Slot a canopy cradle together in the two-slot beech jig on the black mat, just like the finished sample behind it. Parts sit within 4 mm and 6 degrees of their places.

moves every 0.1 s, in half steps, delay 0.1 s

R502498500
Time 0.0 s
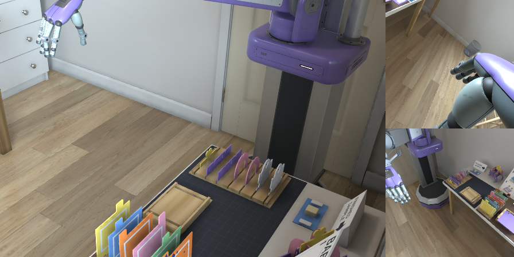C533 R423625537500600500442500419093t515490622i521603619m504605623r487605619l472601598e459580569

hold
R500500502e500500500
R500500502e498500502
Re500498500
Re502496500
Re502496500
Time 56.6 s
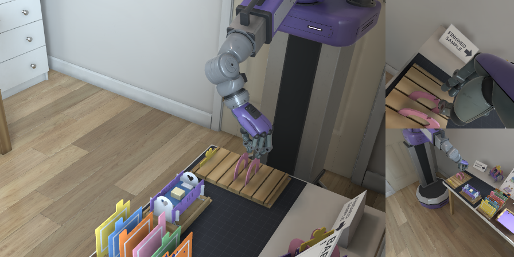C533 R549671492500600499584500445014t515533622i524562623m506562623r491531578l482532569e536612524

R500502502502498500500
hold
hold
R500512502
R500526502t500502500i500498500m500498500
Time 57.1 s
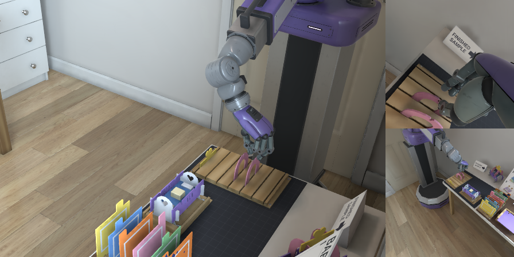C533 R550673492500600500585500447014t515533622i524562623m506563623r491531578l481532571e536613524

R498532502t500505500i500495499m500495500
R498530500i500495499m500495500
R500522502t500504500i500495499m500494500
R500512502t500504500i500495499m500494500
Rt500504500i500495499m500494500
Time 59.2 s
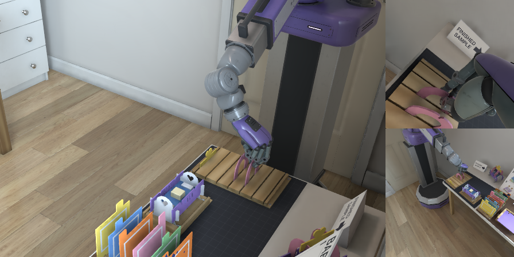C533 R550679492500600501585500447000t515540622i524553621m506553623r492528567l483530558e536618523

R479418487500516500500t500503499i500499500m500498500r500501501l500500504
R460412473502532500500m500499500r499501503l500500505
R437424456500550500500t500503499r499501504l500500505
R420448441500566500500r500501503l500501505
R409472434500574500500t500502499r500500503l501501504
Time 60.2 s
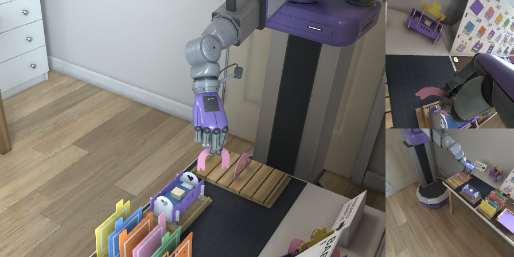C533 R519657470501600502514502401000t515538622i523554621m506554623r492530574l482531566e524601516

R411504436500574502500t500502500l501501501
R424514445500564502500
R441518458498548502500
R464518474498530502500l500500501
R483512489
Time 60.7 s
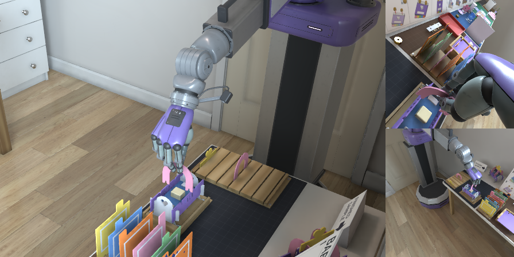C533 R499659455503600501457502410000t515538622i523554621m506554623r492530575l483532567e519603502

R496506498500506502500
R500500502500502502500
hold
hold
R498506500500500502500
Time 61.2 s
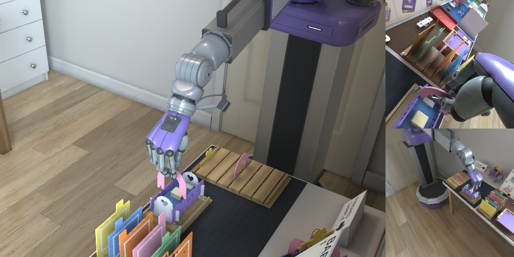C533 R497661453502600501451502413000t515538622i523554621m506554623r492530575l482531567e519605500

R498514500502502502500
R498518500
R498516502
R500516502
R500514502
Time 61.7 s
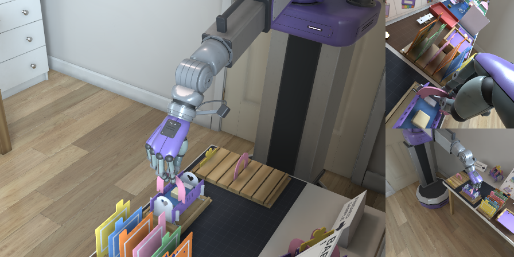C533 R497665453501600502451502413000t515538622i523554621m506554623r492530575l482531567e519607499

R500512502
R498510502
R500508502
R500506502
hold
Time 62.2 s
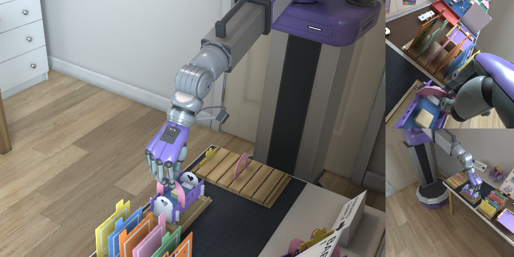C533 R497668453501600502451502413000t515538622i523554621m506554623r492530575l482531567e519610499

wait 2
R500498502t500501500m500499500r499500500
Rt499500500m500501500r500500499
Rt500499500i500501500r501500500
R500498502r501500500
Rt500499500i500502501m500501500
Rt500498500m500502500
Rt500495500i500505501m500506500r499500500
Rt500495500i500506502m500508500r499500501l500501502
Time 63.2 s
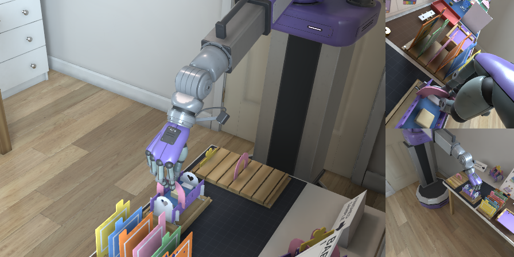C533 R497668453501600502451502413004t515537622i523556621m506555623r492530575l482531567e519611499

Ri500506501r499501502
Rl500501502
Rr500501501l500500502
Rr500500501
R500490502
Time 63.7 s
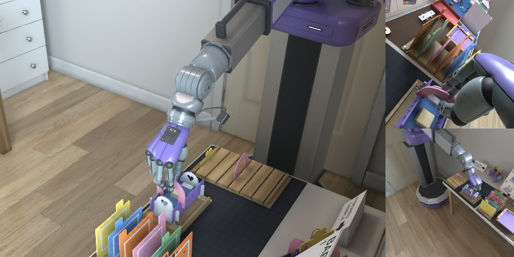C533 R497668453501600502451502413016t514532622i523563623m506563623r491531577l482532569e519611499

R500478502
R502452506500498500500
R507430510500492500500t501501500
R524432524500478500500
R541450541500460500500
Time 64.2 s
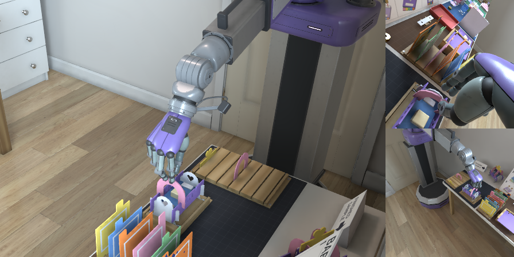C533 R497660454501600502453502412016t515532622i523563623m506563623r491531578l482532570e520603500

R560472560500442500500
R571488571498430500500
R580498581498422498500
R582500581500422498500
R582508581500420498500
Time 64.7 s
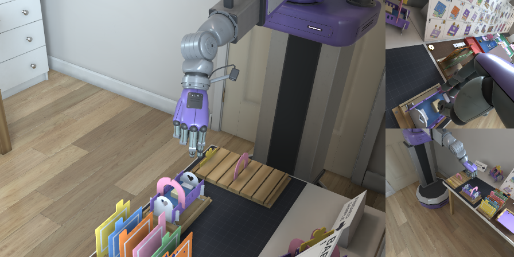C533 R513653468499600501501501400015t515533622i523563623m506563623r491531578l482532570e523597516

R580518581500420496500
R580542581500420496500
R580562579500422496500
R573572571502430498500
R560570560502442498500
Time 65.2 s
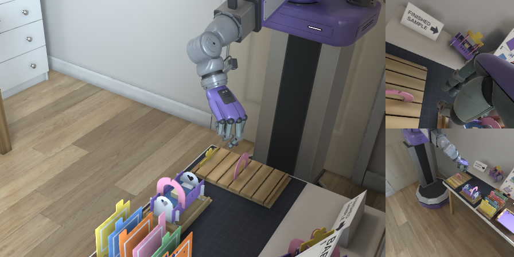C533 R533661488499600499564500423015t515533622i523563623m506563623r491531578l482532570e527604527

R541552541502460498500
R522532525502476498500
R509514511
hold
hold
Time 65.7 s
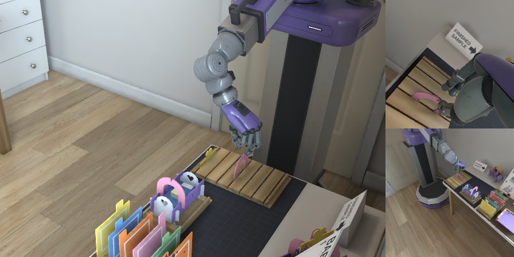C533 R543672497499600500585500447015t515533622i523563623m506563623r491531578l482532570e530613528

hold
R500514500
R500526500500500498500t500503500i501498500m500497500
R500534500t500506500i501494499m500494500
R498530502
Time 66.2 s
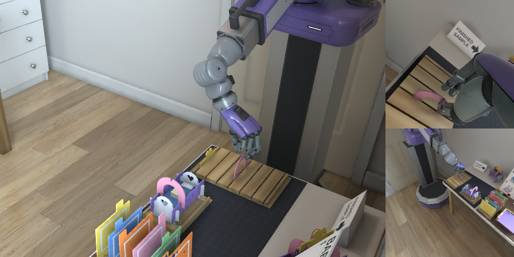C533 R543676497500600500585500447013t515534622i524562623m506561623r491531578l482532570e530615527

R500522502t500506500i500495499m500494500
R500512502t500505500i500495499m500494500
Rt500505500i500495499m500494500
Rt500504498i499498500m500498499r500500499
Rt501510495i499498499m500497497r500499497l501500498
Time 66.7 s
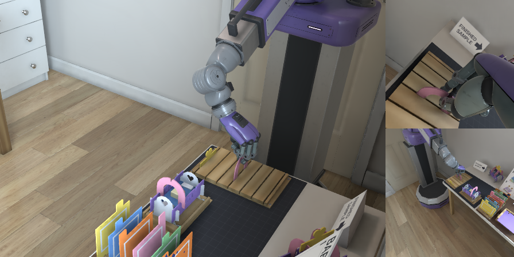C533 R543680497500600500585500447000t515539623i524554621m506554624r491531578l482532570e530620527

Rt502515493i498496499m500495496r500499496l502499496
Rt501513494i498494498m500494496r500499496
Rm499492497r500499496l502500496
Ri499493498r500499496l502500496
Rm499493497r500499496l501499496
Ri499494498r500499496l501499496
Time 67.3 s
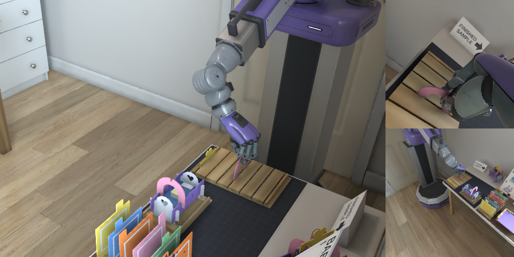C533 R543680497500600500585500447000t515541622i523555621m506554623r492530573l483531564e530620527

Rr500499496l500499496
Rr500499496
Rr500499496l500500498
Rr500500496
R498494502t501509496i499497499m500496498r500500496l501501499
R498484500t501507497i500498499m500497498
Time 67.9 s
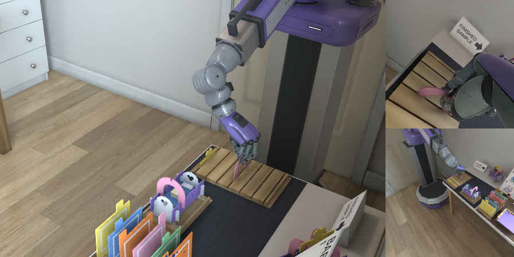C533 R543680497500600500585500447000t515541622i523554621m506554623r492528567l483530558e530620527

R494464496500506500500t501505498i500499500m500498499r500501498l500501501
R487438491500516500500t500504499r499501500l500501503
R473418482500530500500t500503499i500499500m500498499r499501502l500500505
R458410469500548500500r500501503l500500505
R447418458500560500500t500503499i500499500m500499499r500501503l500500505
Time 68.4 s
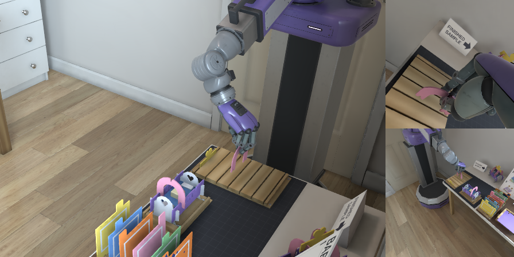C533 R540669494500600500579500438000t515540622i524554621m506554623r492529567l483531559e529610528

R443436454500566500500t500502499i499500500m500499500r500500503l500501505
R441458452498570500500
R439480452498572500500r500500502l500501503
R439494452498572500500i500499500l500500503
R438498450498572502500r500501501
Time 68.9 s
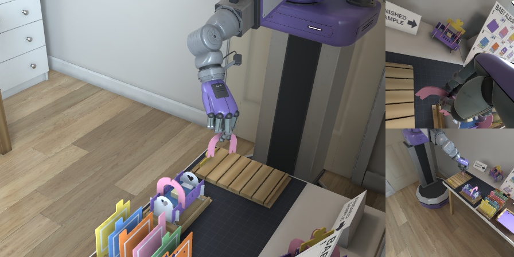C533 R526655483501600500533500405000t515539622i523555621m506555623r492530573l482531565e527599528

R438498450498572502500
R438500450498572502500t500502500r500500501
R443510454498566502500l501501501
R451524461498558502500
R464530470498544502500
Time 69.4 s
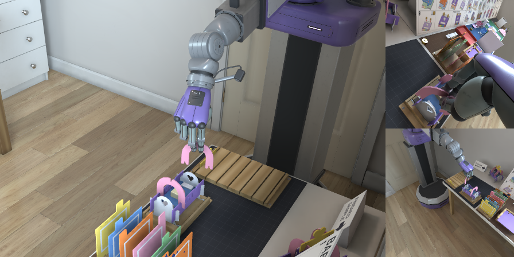C533 R510656470501600500472500404001t515539622i523555621m506555623r492530575l482531567e527600519

R479526483498526502500
R491516493500512502500
hold
hold
hold
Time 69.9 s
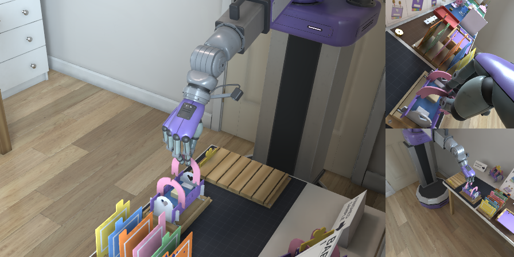C533 R505661466501600499452500412000t515539622i523555621m506555623r492530575l482532567e527604513

R498506502502502500500
R498514502504506500500
R498518502
R498518502
R498516502
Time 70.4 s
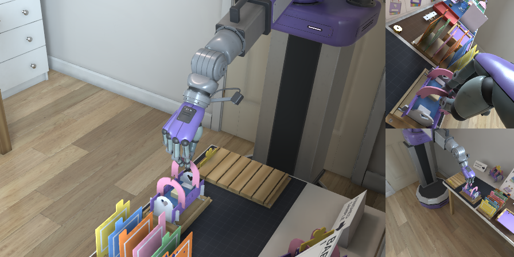C533 R505663466501600501449501414000t515539622i523555621m506555623r492530575l482532567e528606512

R500514502500500498500
R500514502
R500512502
R500508502
R500504502
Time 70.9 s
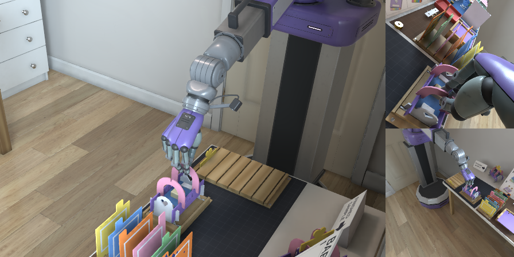C533 R505668466501600501449502414000t515539622i523555621m506555623r492530575l482532567e527610512

R498502500
hold
R500500502
hold
hold
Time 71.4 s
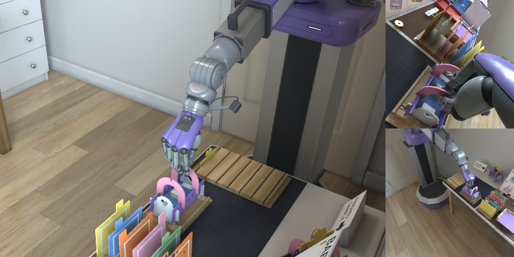C533 R505668466501600501449502414000t515539622i523555621m506554623r492530575l482532567e527610512

Rt500501500m500500499
R500498502t501500500i500501500m501500500
Rt500499500m500501500
hold
Rt500499500i500501500m499501500
Rt500498500i500502500m500502500
Rt500495500i500505501m500506500r500500501l500500501
Rt500494499i500506501m500507500r500501502l500500502
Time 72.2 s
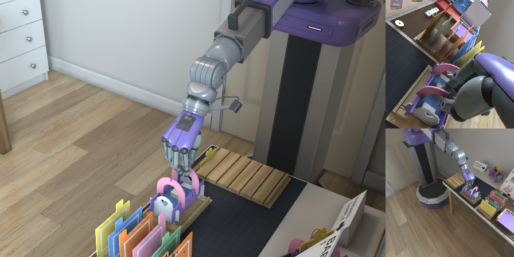C533 R505668466501600501449502414005t515537623i523557622m506557623r492530575l482532567e527610512

Rr499501502
Rl500501502
Rl500501502
Rr500500501
R500490502
R500478502
